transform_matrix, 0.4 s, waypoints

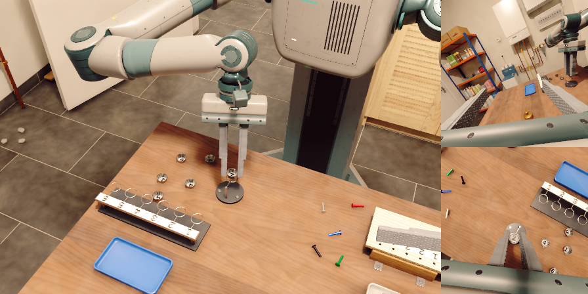R 484 -51 69, 30 13 -95, 41 -91 0, 24. L 675 285 240, 24 -97 -7, -93 -21 -30, 128. Camera 1054 235 785, -62 -34 -71, -48 88 -1
right matrix: 0.861 0.412 0.297 0.484 0.390 -0.911 0.133 -0.051 0.326 0.001 -0.945 0.069; gripper: 0.024
left matrix: -0.273 -0.932 0.240 0.675 -0.136 -0.209 -0.968 0.285 0.952 -0.297 -0.070 0.240; gripper: 0.128

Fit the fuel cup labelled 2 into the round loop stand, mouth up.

right matrix: 0.861 0.412 0.298 0.484 0.390 -0.911 0.134 -0.051 0.326 0.001 -0.945 0.056; gripper: 0.019
left matrix: -0.274 -0.931 0.240 0.675 -0.137 -0.209 -0.968 0.285 0.952 -0.298 -0.070 0.240
